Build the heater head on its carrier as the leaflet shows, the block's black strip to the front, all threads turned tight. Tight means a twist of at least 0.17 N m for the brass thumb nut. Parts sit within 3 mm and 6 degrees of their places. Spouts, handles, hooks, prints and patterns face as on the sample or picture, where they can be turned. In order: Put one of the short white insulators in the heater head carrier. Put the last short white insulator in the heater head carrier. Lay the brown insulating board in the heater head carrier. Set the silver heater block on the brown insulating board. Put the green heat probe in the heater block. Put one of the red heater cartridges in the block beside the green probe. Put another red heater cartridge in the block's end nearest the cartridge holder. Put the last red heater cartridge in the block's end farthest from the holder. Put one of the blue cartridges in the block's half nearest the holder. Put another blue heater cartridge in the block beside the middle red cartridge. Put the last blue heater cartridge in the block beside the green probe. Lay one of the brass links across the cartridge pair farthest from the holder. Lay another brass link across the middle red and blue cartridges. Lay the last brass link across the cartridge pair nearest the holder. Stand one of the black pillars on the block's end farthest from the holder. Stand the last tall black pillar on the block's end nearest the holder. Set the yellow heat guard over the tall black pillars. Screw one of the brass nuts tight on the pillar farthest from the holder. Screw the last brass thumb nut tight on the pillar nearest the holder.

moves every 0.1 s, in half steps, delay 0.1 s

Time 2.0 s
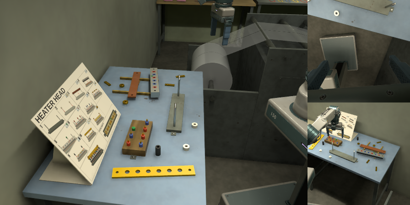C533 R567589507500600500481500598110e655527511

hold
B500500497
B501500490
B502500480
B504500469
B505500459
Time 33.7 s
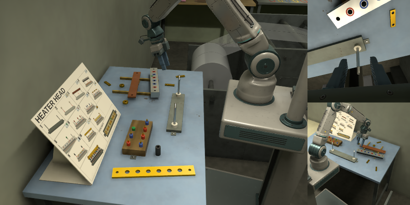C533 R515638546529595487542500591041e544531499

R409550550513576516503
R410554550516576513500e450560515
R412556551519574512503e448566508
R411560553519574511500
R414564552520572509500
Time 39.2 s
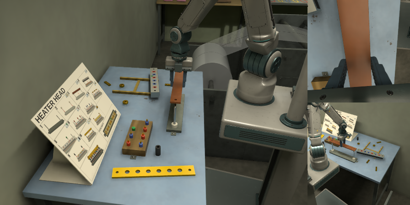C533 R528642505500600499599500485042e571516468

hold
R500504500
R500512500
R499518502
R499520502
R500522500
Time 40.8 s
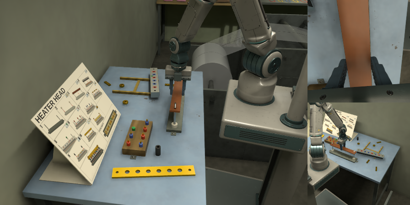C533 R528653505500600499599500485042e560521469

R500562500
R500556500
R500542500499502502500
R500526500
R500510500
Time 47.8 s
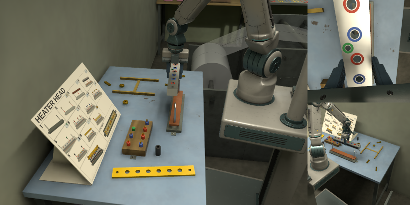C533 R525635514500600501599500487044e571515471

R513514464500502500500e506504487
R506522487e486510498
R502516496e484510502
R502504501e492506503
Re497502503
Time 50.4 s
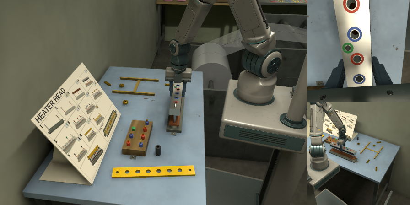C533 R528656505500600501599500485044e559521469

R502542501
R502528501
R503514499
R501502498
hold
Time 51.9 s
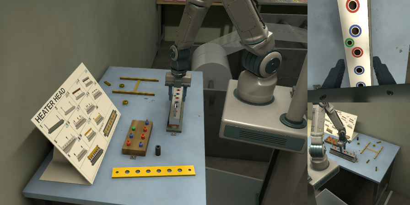C533 R528657505499600500599501485051e555523471

R453420458e556482450
R430448439501500498492
R418478427
R414502423500500500494
R414516423
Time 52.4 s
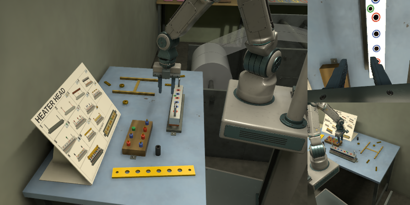C533 R515643493500600500599500485041e565520459

R415522424498500499495
R415528426
R416534427499500502496
R420540428499500502500
R431550437e454564460
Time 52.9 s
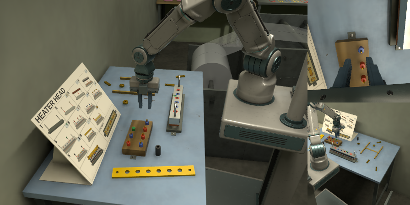C533 R490650472500600500599500485026e554533446

R444560454
R465558470
R484542487
R496522498499500502497
hold
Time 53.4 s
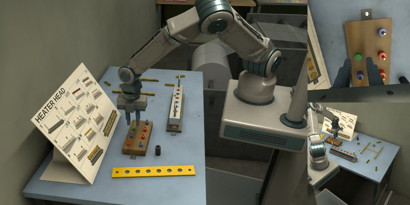C533 R480663463500600500599500485026e544547440

hold
hold
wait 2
R500514500
R499528502
R499532502501500498500
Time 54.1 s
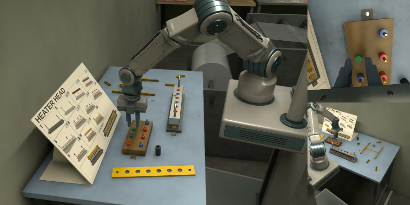C533 R480665463500600500599500485023e543548440

R499524502
R500512500
hold
hold
R502500501500500500477
hold
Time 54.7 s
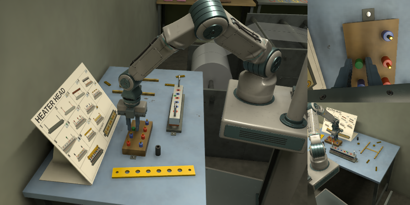C533 R480669463500600500599500485023e540551440

hold
hold
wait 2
R500482500
R500462500
R503432503
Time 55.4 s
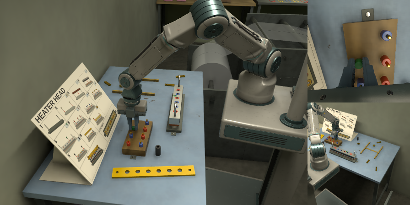C533 R480667463500600500599500485013e541550440

R509412510
R522406525e549442513
R538414543e550440520
R552436560500500500500
R562456573
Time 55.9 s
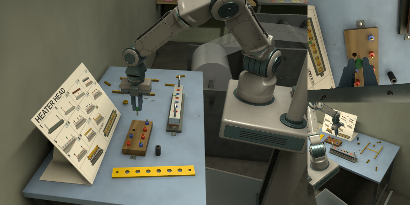C533 R484648468500600500599500485013e551537443

R569476578
R571490581
R571498581
R571500581
R571502581
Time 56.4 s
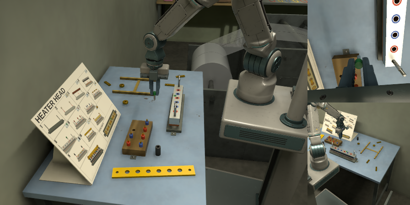C533 R504641490500600500599500485013e560525455

R571504581e517480542
R571508581e510484542
R569516576
R557528564
R542538549
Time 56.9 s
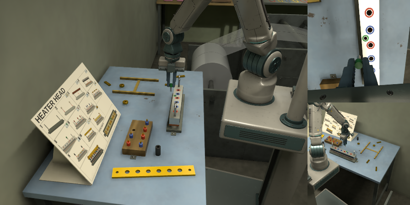C533 R522644510500600500599500485013e563519467

R522534525
R509526508
hold
R498504499
hold
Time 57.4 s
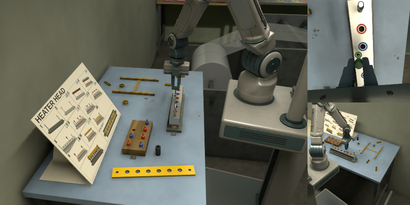C533 R527651515500600500599500485013e558521473

R500500500
hold
R500506500500498500500
R498512499
R498516499
R500518500
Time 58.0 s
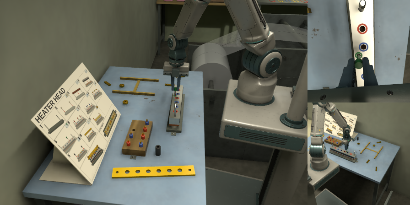C533 R526652515500600500599500486013e557521473

R500526500
R500532500
R500526500
R500516500
R500508500
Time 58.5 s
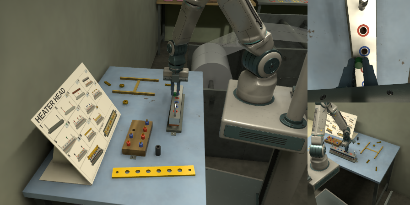C533 R526659515500600500599500486013e552525476

hold
hold
R500500500500500500510
R500500500500500500508
R500498500
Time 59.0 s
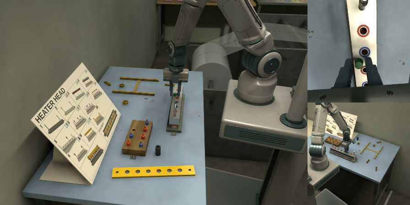C533 R526659515500600500599500486023e551525476

R500484500
R496468494500498500500
R482460472500492500500
R465462445500486500500
R451476422502480501500
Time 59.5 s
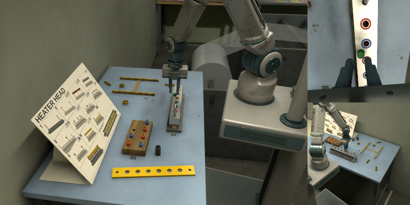C533 R525654513500600500599500488021e555523473

R443488410500476500500
R439498404500472500500e499516443
R438504403500472500503
R439508404500474500500
R439510404500474500500
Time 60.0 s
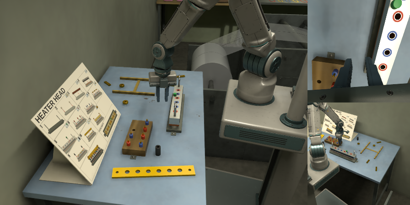C533 R509651487500600501599500513024e558525459

R440514406500474500500
R442518407499474502500
R450528419499478502500
R460536437499482502500
R477536464500490500500
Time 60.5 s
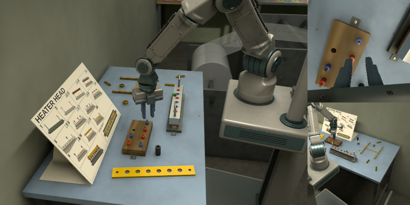C533 R494657464500600501594500534024e553533447

R490528487
R498514499
hold
hold
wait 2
R499510502498498499500
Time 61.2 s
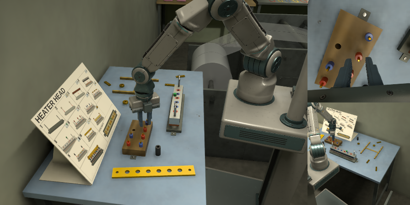C533 R492661461500600501593500536024e549537445

R499522502e487512499
R499530502e484518497
R501532498e484518497
R501526498e485514500
R500516500e491508500
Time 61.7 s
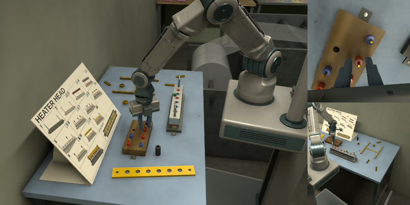C533 R492667461500600500593500537024e546541445

R499508502e496504500
Re498502499
hold
hold
R502498501497500501476
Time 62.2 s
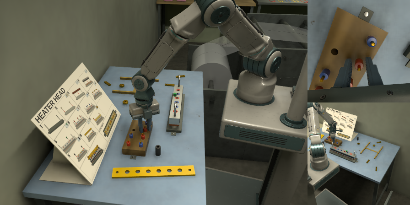C533 R492669461500600500593500537024e545542444

hold
R500500500500500500500
hold
hold
hold
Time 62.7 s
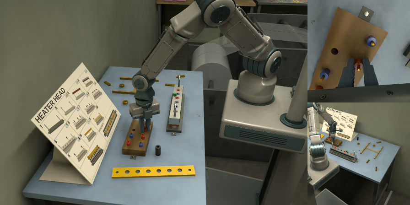C533 R492669461500600500593500537014e545542445

R502482501
R502460501
R502428505
R508408512
R520404528e559444519
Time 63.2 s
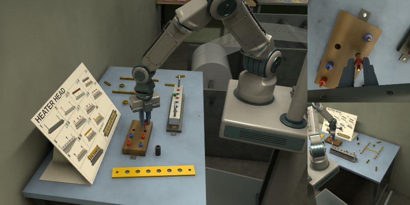C533 R492661462500600500593500537014e549537446

R536414548
R551436568
R561458581
R565478587501502498500
R566492590
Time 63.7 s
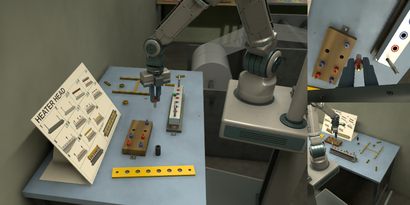C533 R502642475500600500593501537014e564523455

R566500590
R566504590
R566508588e510486542
R565516585
R553528573
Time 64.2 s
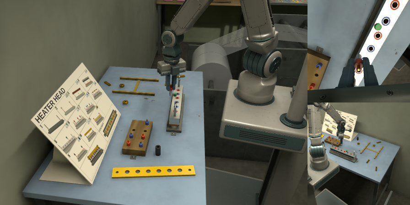C533 R522642500500600499593500536014e569516469

R541538557
R521536531
R509526510
R502514501
hold
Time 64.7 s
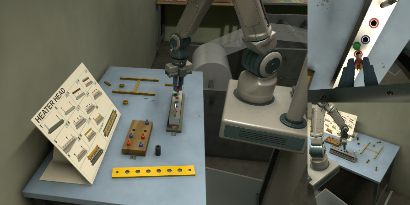C533 R529650510501600500593500536014e564518476

hold
hold
hold
R498506499
R498512499
R498516499
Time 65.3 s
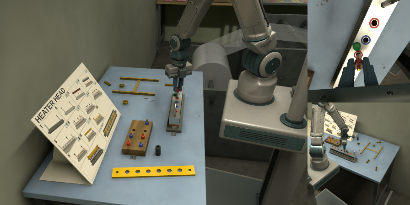C533 R529651510501600500593500537014e563518476

R500520500
R500528500
R500532500
R500526500
R500516500
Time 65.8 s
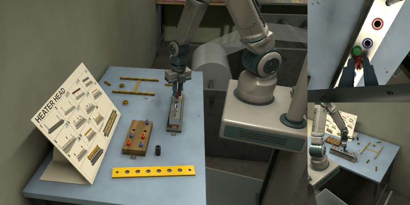C533 R529657510501600500593499537014e557521478

R502508501
hold
hold
R500500500500500500510
R500500500500500500508
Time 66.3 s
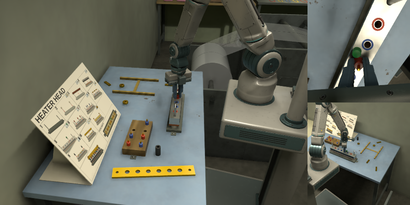C533 R529659510500600500593500536014e555522479

hold
hold
R500498500
R498482499
R498460499
R496432494
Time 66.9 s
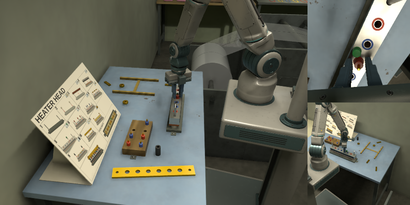C533 R529658510500600500593500536022e556522478

R491412485
R476414461500504500500
R460432437500508500500
R448464419500510500500e521500452
R443490410500512500500
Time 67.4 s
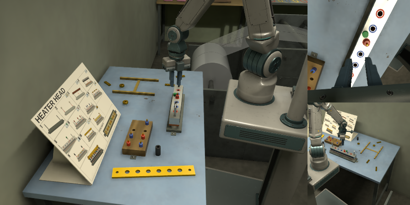C533 R524639502500600500594500534022e573514472

R440512406500512500500
R440522406500512500500
R442526407500510500500
R444526408500510500500
R443530410499510502500
